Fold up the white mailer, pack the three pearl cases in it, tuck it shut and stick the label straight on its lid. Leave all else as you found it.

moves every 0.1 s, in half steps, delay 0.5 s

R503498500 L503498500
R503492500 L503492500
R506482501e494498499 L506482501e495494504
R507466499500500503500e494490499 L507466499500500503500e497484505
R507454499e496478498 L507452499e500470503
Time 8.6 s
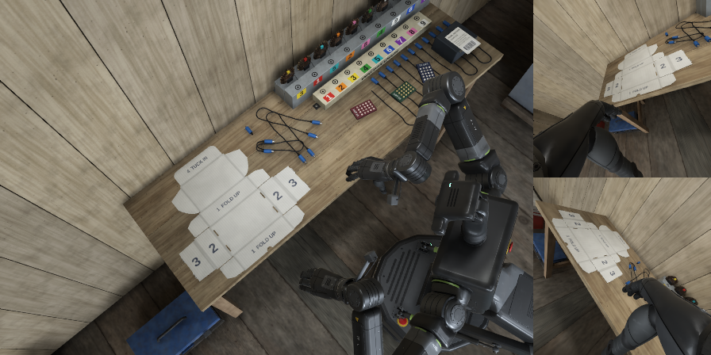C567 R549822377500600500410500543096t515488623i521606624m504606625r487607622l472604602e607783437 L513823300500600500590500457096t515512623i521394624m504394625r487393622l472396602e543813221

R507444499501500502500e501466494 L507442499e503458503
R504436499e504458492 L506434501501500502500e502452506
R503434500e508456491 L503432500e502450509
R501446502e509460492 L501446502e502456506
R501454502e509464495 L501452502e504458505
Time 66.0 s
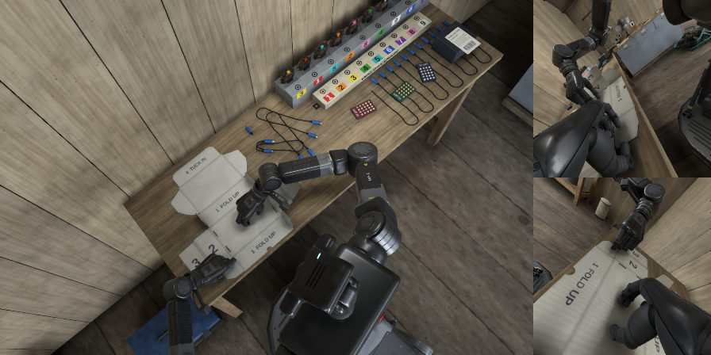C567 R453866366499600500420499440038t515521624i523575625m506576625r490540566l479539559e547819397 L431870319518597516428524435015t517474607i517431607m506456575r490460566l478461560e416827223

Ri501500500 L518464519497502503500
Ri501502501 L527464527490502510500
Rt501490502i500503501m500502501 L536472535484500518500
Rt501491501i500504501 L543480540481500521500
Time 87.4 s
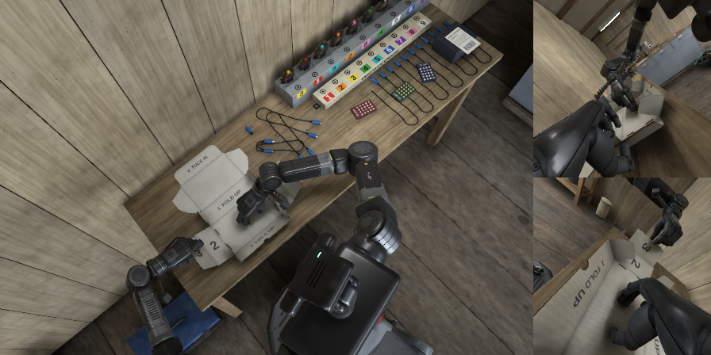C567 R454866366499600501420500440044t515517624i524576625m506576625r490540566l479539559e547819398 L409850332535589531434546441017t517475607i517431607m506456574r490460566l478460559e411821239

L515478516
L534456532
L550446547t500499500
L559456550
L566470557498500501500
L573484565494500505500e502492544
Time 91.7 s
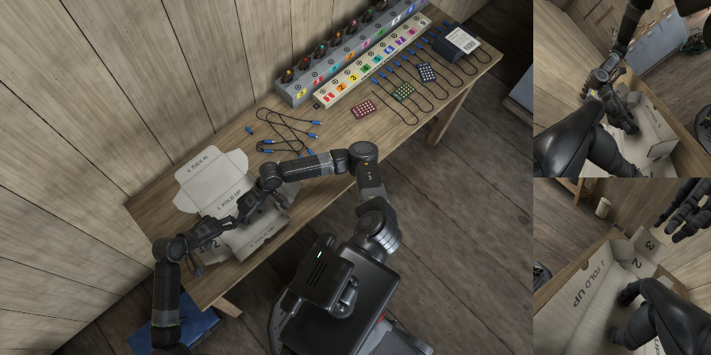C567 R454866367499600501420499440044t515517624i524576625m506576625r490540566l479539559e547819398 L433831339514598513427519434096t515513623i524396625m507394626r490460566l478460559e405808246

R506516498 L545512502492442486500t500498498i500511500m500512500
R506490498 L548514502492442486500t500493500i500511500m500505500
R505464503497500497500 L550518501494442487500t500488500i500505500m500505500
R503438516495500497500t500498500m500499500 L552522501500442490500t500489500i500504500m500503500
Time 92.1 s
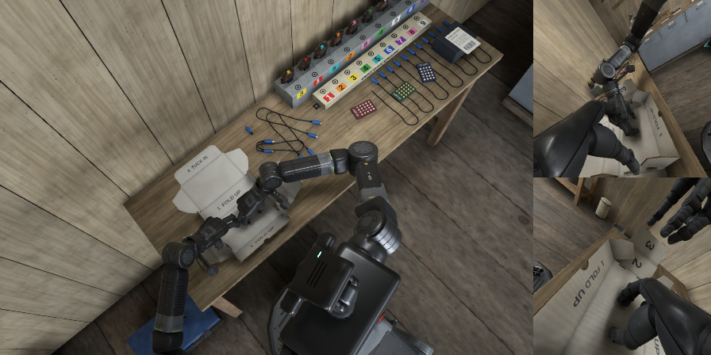C567 R454866367499600501420500440044t515518624i524576625m506577625r490540566l479539559e547819398 L438832339516598512446519418075t515498626i523408626m506407625r490460566l478460559e405808241

R501426533491500492500t498501499i499496499 L557532500502442493500i500504499m500506499r500500499l501500500
R500426548487500487500t498502499i499494499 L561540502505440496500t500501500i500501500m500501500r499500500
R498432568481500482500 L562548504509440498500t500498500i500501500m500501500r499500500
R495438589474500477500i500497500 L563552505511440501500t501483497i500508499m500507498r500500498l500500499
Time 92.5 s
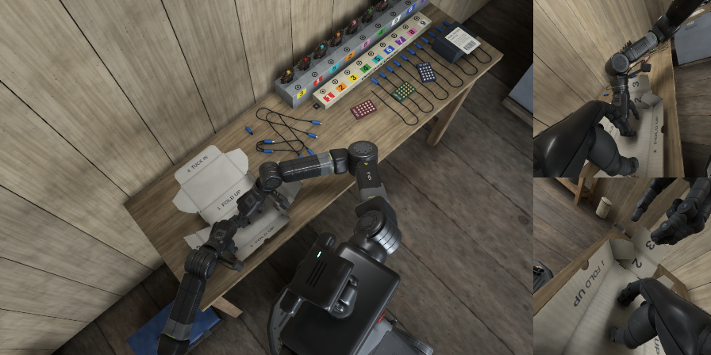C567 R454865367500600501420500440046t516517625i524579626m506577625r490540566l479539559e547819398 L447834340520597514481518403058t515493624i523420626m506421625r490460566l478460559e405810239

R492450599469498474500 L562552504511444501500t500498500i501500500m500499500r501500500l500501500
R491472597466496471500 L557548503511448501500i500498500
R489492591466496471500 L550544501510454502500r500500501
R488510571469496474500 L534530501507468502500
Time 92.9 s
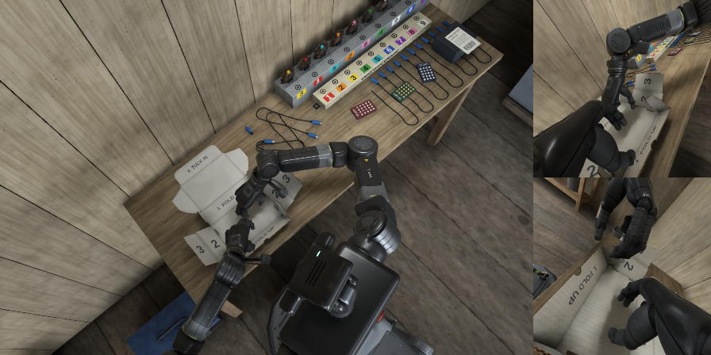C567 R455854372505600495420501440046t515516625i524579625m506576625r490540566l479539559e546814400 L457840340518596521518518403043t515483625i523425625m506426625r490460566l479460559e411821243

R490524549471498477500 L517514499504484502500
R494536531474498477500
R496534521478500479500
R499520511487500484500
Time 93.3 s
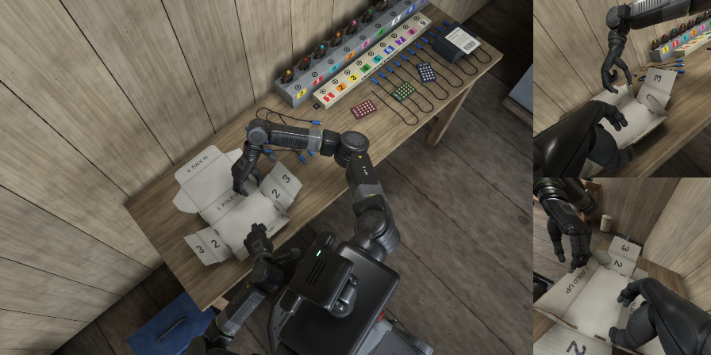C567 R454844389520595477421502439044t515517624i524576625m506576625r490540566l479539559e536809401 L468850342509594533552524418038t515479624i524426625m506426625r490460565l479461559e426838251

R501508504
hold
hold
hold
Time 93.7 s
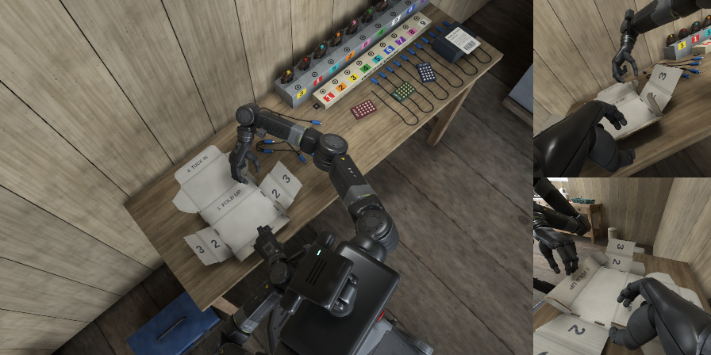C567 R453848399535584458422501437044t515517624i524576625m506576625r490540566l479539559e519807398 L473854342503593537563527427043t515482625i523425625m506424625r490460566l479461559e434844254

hold
L499498496
L501498494
L501498494
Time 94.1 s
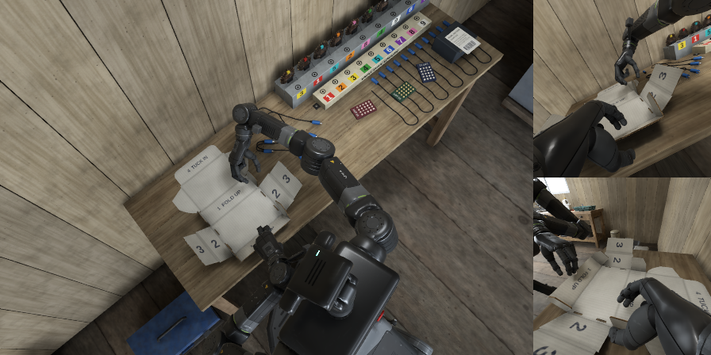C567 R453850401541579454423503437044t515517624i524576625m506576625r490540566l479539559e511806395 L472854342503593537563527427043t515482625i523425625m506424625r490460566l479461559e434844254

Le497496503
hold
hold
R502528496498500501500t500501500i500499500m500499500 L491514508503498503500t500498500m500501500
R502556496t500505500i500495500m500495500 L484530518508498507500t500494500i500504500m500505500
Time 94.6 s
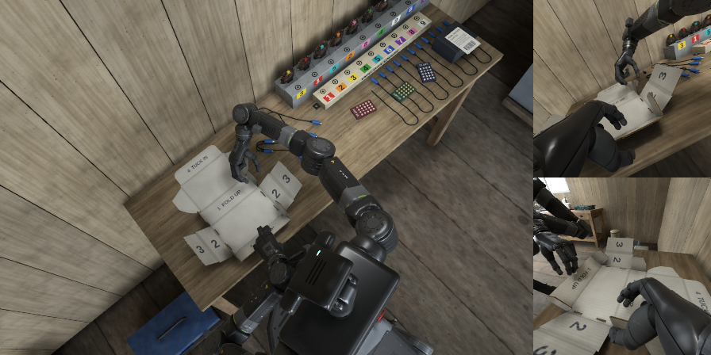C567 R453850401541579454423503437044t515517624i524576625m506576625r490540566l479539559e511806395 L472854342503593537563527427043t515482625i523425625m506424625r490460566l479461559e434844254

R502570496i500495500 L477542526510500510500
R502556499t500505500i500495500m500495500 L476540524513500510500t500495500i500504500m500505500
R502532499t500504500i500495500m500495500 L483526517t500495500i500504500m500505500
R503512497t500504500i500495500m500495500 L494510505505500503500i500504500m500505500
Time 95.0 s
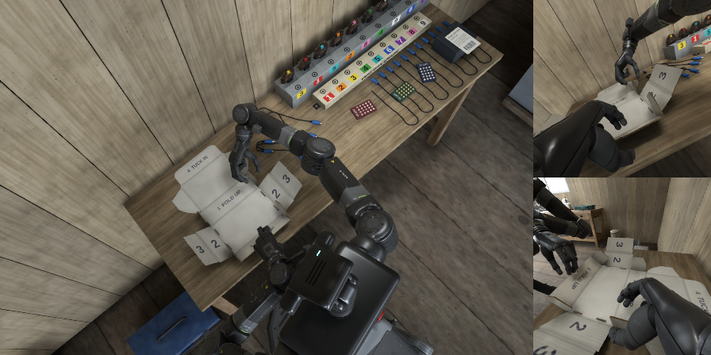C567 R453850401541579454423503437044t515517624i524576625m506576625r490540566l479539559e511806395 L472854342503593537563527427043t515482625i523425625m506424625r490460566l479461559e434844254

Rt500504500i500495500m500495500 Lt500496500i500504500m500505500
Rt500504500i500495500m500495500 Lt500495500i500504500m500505500
Rt500504500i500495500m500495500 L500498497t500495500i500504500m500505500
Rt500505500i500495500m500495500 Lt500495500i500504500m500505500
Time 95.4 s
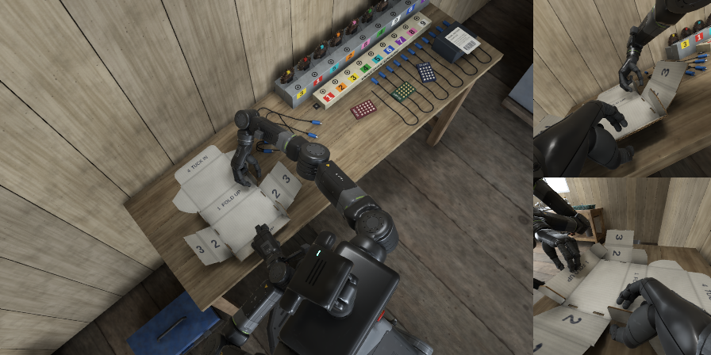C567 R453861400540579453422502437034t515522624i524571625m506571625r490540566l479539559e506808391 L469860347498591541562534429032t515476625i523429625m506429625r490460566l479461559e434845251

Rt500505500i500495500m500495500 Lt499495500i500504500m500505500
Rt500505500i500494500m500495500 Lt499495500i500504500m500505500
Rt500505500i500494500m500495500 Lt500495500i500504500m500505500
R500498497t500505500i500494500m500495500 Lt500495500i500504500m500505500
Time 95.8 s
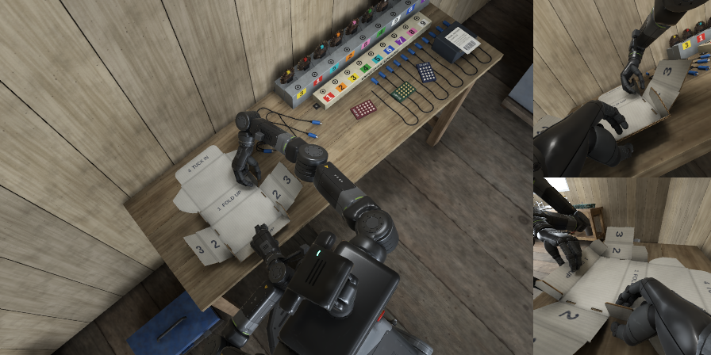C567 R454863400540579453423502437023t515526624i524565625m506565625r490540566l479539559e506809391 L468861348496590543561536430022t515471625i523434625m506436625r490460566l479461559e434845250

Rt500505500i500494500m500495500 Lt500500499i500504501m500500499
Rt500505500m500495500 L499498498499500498500t500500499i500504500m500500499e494492505
Rt500502499i500498499m500499499 L495494504490500490500i500505500
R500498497501500502500t501513495i498494497m499494496r500500499l500500499 L491490508481500482500i500505500
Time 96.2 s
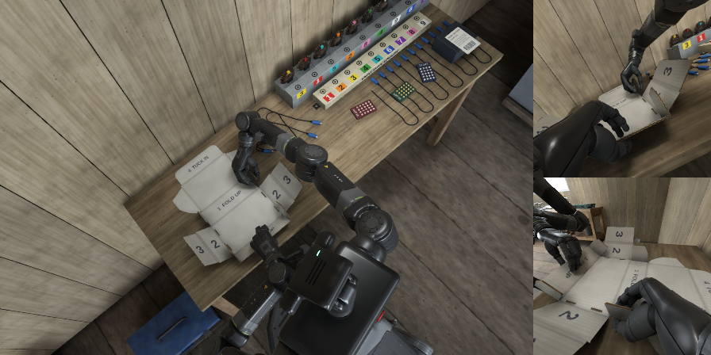C567 R453863400540579453423502437011t515532625i524559626m506558626r490540566l479539559e506809391 L468862348497590543561536430010t515465625i523439625m506442625r490460566l479461559e434845250

R502496496508500507500t502525489i496488495m499488493r500500497l500500497 L492488509477500480500t501487496i499506498m499506498r500500499l500499499
R505492493516500513500t504533484i495484493m499485491 L493490508478500482500t503475490i498510495m499511495r500500497l501500498
R508488491523500520500t504531484i496484492r500500497e601522539 L493490508479500484500t504467484i496515492m499515492l501499497
R511488488527500524500t504531484i495484492m499485491r500500497l501501498e604514537 L492492509477500480500t504471486r500500497
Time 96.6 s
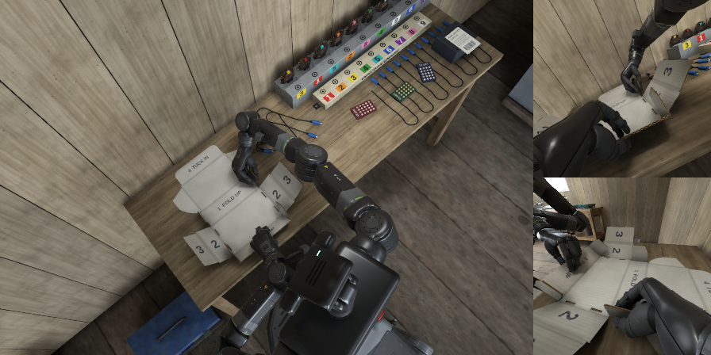C567 R453863400540579453422502437001t515537625i524552626m506554626r490540566l479539559e505808390 L468862348497590543561536430006t515464624i523443626m507443625r490460566l479461559e434845250

R513488484530500527500l501501498 L489492509474500477500i497516492m498516491r500500497l501500497
R512490483531502529500r500500497l501501498 L488494510473500476500m496515492r500500497l500500498
R512490483531502529500i496483492r500500497l500500498 L488494510473500476500r500500497l500500498e494478533
R512492483534500529500 L488498510474500477500i496513494r500499497l500500498
